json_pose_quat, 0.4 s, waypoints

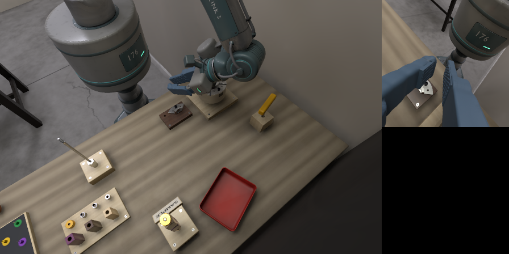R 434 -118 139, -82 -10 -56, -17 98 8, 17. Base. Camera 722 -476 621, -29 42 -86, 88 47 -7
{"arm": {"position": [0.434, -0.118, 0.139], "rotation": [0.468, 0.097, -0.878, 0.003], "gripper": 0.017}, "base": [0.000, 0.000, 0.000]}

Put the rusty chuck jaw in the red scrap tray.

{"arm": {"position": [0.455, -0.094, 0.149], "rotation": [0.429, 0.367, -0.812, 0.148], "gripper": 0.014}}
